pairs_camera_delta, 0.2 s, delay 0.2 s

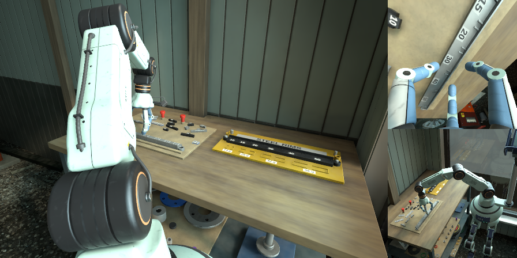R -219 0 900, -11 97 23, -48 15 -87, 58, tips 0 -38 147, 32 18 147, -32 18 147. Base. Camera 414, 0 -92 -40

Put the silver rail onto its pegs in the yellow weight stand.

position x=+1 y=+23 z=+8 rotation rx=+0.2 ry=+0.2 rz=-0.1 grip=+1 thumb thumb_x=+0 thumb_y=+0 thumb_z=+0 index index_x=+0 index_y=+0 index_z=+0 middle middle_x=+0 middle_y=+0 middle_z=+0 | base forward=+0 left=+0 turn_left=+0.0
